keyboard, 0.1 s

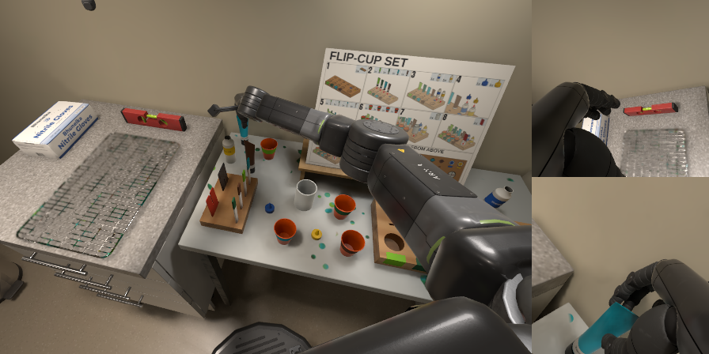R -75 512 670, -6 96 27, -21 -28 94, 28, tips 15 25 124, 24 68 126, 7 68 125, -10 40 66, -21 40 59. L -260 105 454, 0 100 0, 29 0 -96, 96, tips 15 12 123, 21 -106 124, 4 -106 125, -13 -107 122, -28 -104 102. Base. Head -17 50. Camera 618, 0 77 64, 100 0 0

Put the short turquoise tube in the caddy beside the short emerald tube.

R> x8 thumb 0 3 0 index 0 -4 0 middle 0 -3 0
